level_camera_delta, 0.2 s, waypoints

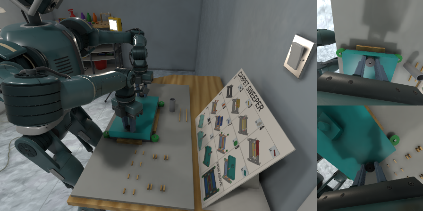R -115 467 552, 0 100 1, 81 1 -59, 26. L -86 466 805, 0 100 0, 97 0 -24, 26. Base. Camera 543, 0 55 83, 100 0 0

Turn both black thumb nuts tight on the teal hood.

R500501499500504500474 L500500500500505500474
